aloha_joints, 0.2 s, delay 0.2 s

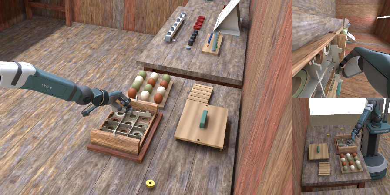R joints 45 35 89 -10 -58, 570 -535 68, 7 -78 -62, 99 -3 15, 0, tips 16 39 124, 17 53 126, 6 44 67. Torso joints 469. Base. Camera -534 -793 858, 83 15 -54, 21 -98 6
[0.782, 0.606, 1.562, -0.181, -1.009, 0.00, 0.016, 0.039, 0.124, 0.017, 0.053, 0.126, 0.006, 0.044, 0.067, 0.469, 0.000, 0.000, 0.000]

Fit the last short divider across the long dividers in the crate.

[0.783, 0.615, 1.564, -0.192, -1.010, 0.00, 0.017, 0.044, 0.122, 0.017, 0.048, 0.125, 0.006, 0.044, 0.066, 0.469, 0.000, 0.000, 0.000]
